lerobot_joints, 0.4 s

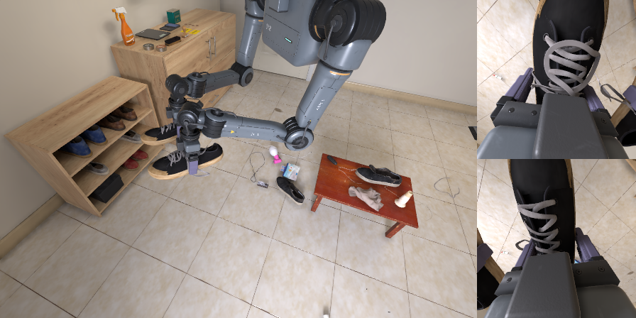R joints 7 2 -26 100 11 -99 15, 463 -102 778, 14 0 -99, 0 -100 0, 70. L joints 6 -1 -19 100 -11 -99 30, 464 98 778, 14 0 -99, 0 -100 0, 87. Torso joints 407. Base. Camera 532 697 1405, -29 -63 -72, -92 38 3
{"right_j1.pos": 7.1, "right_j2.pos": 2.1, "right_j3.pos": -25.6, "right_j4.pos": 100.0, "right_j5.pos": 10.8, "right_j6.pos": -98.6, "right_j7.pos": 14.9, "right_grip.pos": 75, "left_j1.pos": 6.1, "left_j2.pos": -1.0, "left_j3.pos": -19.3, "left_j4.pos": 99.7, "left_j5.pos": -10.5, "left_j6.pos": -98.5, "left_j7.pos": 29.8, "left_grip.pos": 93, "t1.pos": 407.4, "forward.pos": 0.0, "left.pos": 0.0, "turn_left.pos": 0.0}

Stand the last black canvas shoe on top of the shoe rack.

{"right_j1.pos": 7.2, "right_j2.pos": 2.2, "right_j3.pos": -25.5, "right_j4.pos": 100.2, "right_j5.pos": 10.8, "right_j6.pos": -98.6, "right_j7.pos": 14.9, "right_grip.pos": 65, "left_j1.pos": 6.2, "left_j2.pos": -1.0, "left_j3.pos": -19.4, "left_j4.pos": 99.8, "left_j5.pos": -10.5, "left_j6.pos": -98.5, "left_j7.pos": 29.9, "left_grip.pos": 51, "t1.pos": 407.7, "forward.pos": 26.9, "left.pos": -6.2, "turn_left.pos": -1.9}
